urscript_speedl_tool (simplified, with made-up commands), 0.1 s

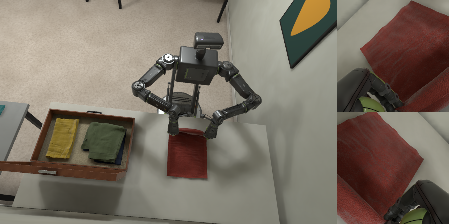R 185 1401 534, 1 97 25, 9 25 -96, 0, tips 15 40 125, 20 53 126, 5 52 126, -12 47 122, -27 49 109. L 418 1398 515, 1 97 26, 20 -25 95, 0, tips 15 -39 124, 23 -53 126, 5 -55 124, -13 -48 121, -28 -50 109. Base. Camera 1516, 9 90 44, 99 -10 0

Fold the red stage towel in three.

right: speedl(in_tool([-0.017, 0.117, 0.007, 0.30, 0.02, 0.00]), a=5)
right: rq_move(255)
right: set_thumb([0.000, 0.000, 0.000])
right: set_index([0.000, 0.000, 0.000])
right: set_middle([0.000, 0.000, 0.000])
right: set_ring([0.000, 0.000, 0.000])
right: set_little([0.000, 0.000, 0.000])
left: speedl(in_tool([-0.018, -0.119, 0.007, -0.29, 0.03, 0.00]), a=5)
left: rq_move(255)
left: set_thumb([0.000, 0.000, 0.000])
left: set_index([0.000, 0.000, 0.000])
left: set_middle([0.000, 0.000, 0.000])
left: set_ring([0.000, 0.000, 0.000])
left: set_little([0.000, 0.000, 0.000])
set_base([0.000, 0.000, 0.00])
